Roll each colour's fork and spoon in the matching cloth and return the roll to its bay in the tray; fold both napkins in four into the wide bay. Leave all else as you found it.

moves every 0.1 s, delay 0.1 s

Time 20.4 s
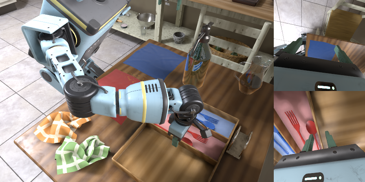C545 R539666351500600501440500420039e462608351 L545620537500600500579500438110e522597603

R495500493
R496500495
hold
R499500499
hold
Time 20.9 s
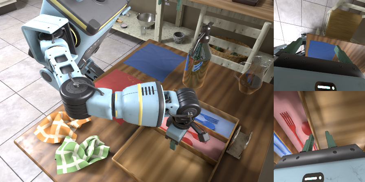C545 R536666348500600501440500420039e459608350 L545620537500600500579500438110e522597603

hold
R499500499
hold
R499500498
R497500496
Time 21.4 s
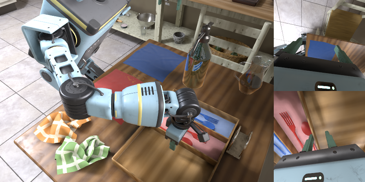C545 R536666348500600501440500420040e459608350 L545620537500600500579500438110e522597603

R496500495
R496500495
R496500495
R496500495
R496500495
